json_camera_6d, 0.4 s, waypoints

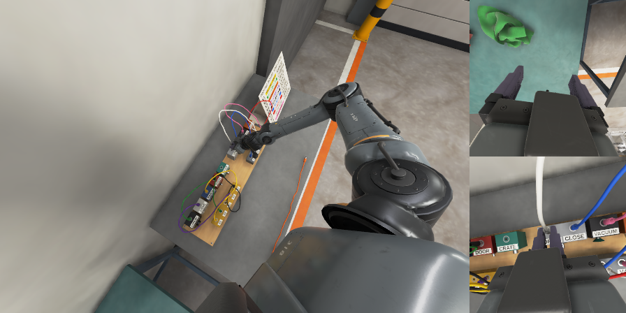R -9 -61 918, -50 5 87, 48 -81 32, 12. L -447 737 518, 0 37 93, 71 -66 26, 94. Base. Head -45 68. Camera 976, 0 -37 -93
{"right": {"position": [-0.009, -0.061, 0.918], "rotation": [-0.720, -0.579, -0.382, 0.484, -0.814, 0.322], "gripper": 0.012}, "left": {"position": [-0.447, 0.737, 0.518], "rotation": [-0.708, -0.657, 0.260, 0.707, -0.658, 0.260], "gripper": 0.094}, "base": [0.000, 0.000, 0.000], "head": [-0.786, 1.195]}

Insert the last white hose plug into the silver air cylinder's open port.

{"right": {"position": [-0.008, -0.052, 0.936], "rotation": [-0.691, -0.579, -0.433, 0.484, -0.816, 0.317], "gripper": 0.000}, "left": {"position": [-0.447, 0.738, 0.518], "rotation": [-0.708, -0.657, 0.260, 0.707, -0.658, 0.260], "gripper": 0.094}, "base": [0.000, 0.000, 0.000], "head": [-0.786, 1.194]}
